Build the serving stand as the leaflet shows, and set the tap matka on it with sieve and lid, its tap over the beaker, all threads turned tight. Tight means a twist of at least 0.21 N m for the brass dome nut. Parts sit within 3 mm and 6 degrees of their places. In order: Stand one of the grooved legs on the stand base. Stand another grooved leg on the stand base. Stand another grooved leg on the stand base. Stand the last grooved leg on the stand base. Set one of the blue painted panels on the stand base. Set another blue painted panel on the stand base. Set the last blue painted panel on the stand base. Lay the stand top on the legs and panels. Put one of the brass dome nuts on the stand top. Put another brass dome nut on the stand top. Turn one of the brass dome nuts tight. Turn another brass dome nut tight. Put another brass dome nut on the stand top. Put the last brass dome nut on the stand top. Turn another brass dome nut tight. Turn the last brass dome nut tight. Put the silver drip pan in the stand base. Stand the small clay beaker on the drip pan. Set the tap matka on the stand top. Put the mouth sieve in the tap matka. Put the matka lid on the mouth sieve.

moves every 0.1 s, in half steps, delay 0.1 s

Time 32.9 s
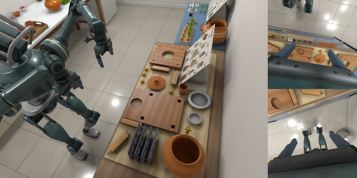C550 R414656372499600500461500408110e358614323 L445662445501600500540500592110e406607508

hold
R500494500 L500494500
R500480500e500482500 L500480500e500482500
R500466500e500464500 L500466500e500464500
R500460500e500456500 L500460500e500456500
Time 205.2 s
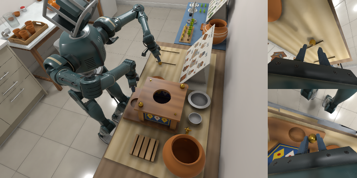C550 R478712423500600500483500599027e441629363 L529717501533594512466500594038e494652567

R446480390e401488424
R446480390e393494430
R448480390e388500437
R448480390e384502449
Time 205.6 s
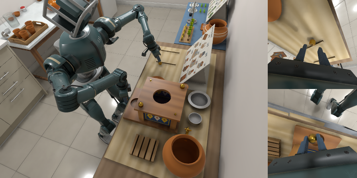C550 R467708399500600500483500599027e420627346 L529717501532594512466500594038e494652567

R448480390e382508459
R448480392e384514469
R448480390e384520477
R451482397e398522488
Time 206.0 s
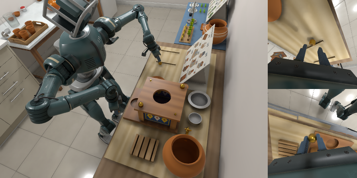C550 R455703376500600500483500599027e394628337 L529717501532594512466500594038e494652567

R457482406
R467486428
R477490451
R489496473
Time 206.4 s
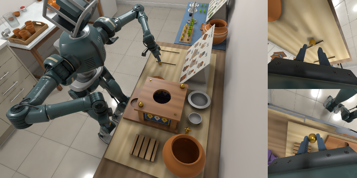C550 R446699357500600500483500599027e375634335 L529717501532594512466500594038e494652567

hold
hold
hold
R514508492 L507520503
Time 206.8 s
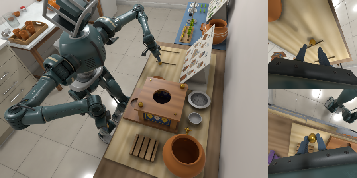C550 R445699353499600500483500599027e372635336 L529717501532594512466500594038e494652567

R529518485 L513540505498500498500
R541526479500498500500 L517548505
R543528478 L515542505
R543528478 L511536504
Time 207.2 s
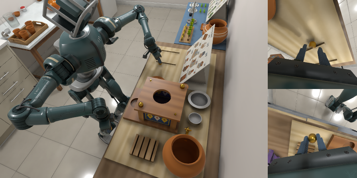C550 R450703351499600500482500598027e378634335 L531724502533594512466501594038e495653566

R545528476e545496501 L509528504
R545528476 L506514503
R543526478 L502504500500500500462
R536524483
